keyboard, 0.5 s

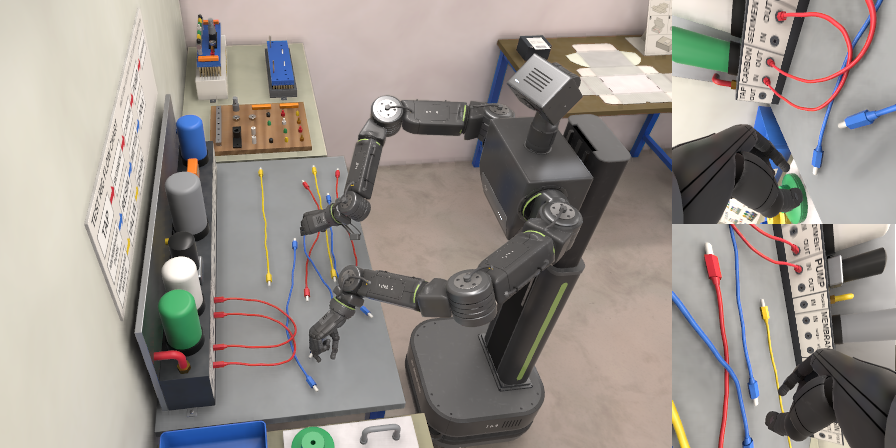R -33 1194 1201, -20 82 54, -94 1 -35, 11, tips 13 23 104, 13 56 105, 5 36 62, -8 34 56, -18 33 50. L 18 1195 773, 15 82 -55, 97 -1 24, 12, tips 12 -22 104, 13 -57 105, 6 -37 62, -8 -34 55, -18 -33 50. Base. Camera 1279, 3 69 72, 100 -4 0

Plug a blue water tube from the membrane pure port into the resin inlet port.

R> a31 f18 s3 e5 x1 L> a30 f17 s5 q6
